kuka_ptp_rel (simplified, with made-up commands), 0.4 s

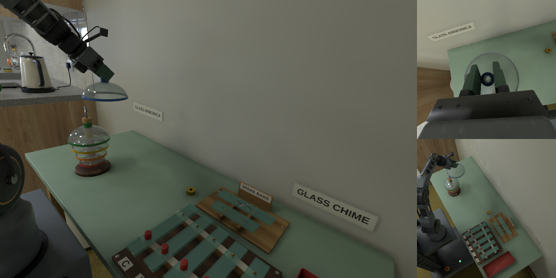R joints -54 9 97 -49 56 -99, 444 325 351, 73 -6 -68, -9 -100 0, 26. Torso joints 449. Camera 84 -444 439, 73 58 -36, 64 -76 8

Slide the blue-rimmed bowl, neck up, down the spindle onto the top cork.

PTP_REL {A1 -8.67, A2 -0.32, A3 2.33, A4 -1.63, A5 13.50, A6 15.96}
GRIP(0.2)
